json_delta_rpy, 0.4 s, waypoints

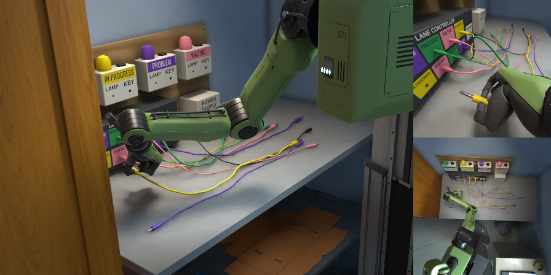R 408 -499 875, 36 -34 -87, -88 -44 -19, 2, tips 19 34 106, 20 57 108, 6 45 63, -10 43 56. Base. Camera 672 747 1455, -34 -87 -36, -92 38 -6

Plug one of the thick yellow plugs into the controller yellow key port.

{"arm": {"position": {"x": 28.6, "y": -59.5, "z": -21.8}, "rotation": {"roll": 6.6, "pitch": 7.2, "yaw": -4.4}, "grip": 0.00, "thumb": {"thumb_x": 2.4, "thumb_y": 15.2, "thumb_z": -8.0}, "index": {"index_x": 1.6, "index_y": -15.8, "index_z": -10.1}, "middle": {"middle_x": 0.0, "middle_y": -0.4, "middle_z": 0.0}, "ring": {"ring_x": 0.0, "ring_y": -0.4, "ring_z": 0.2}}}
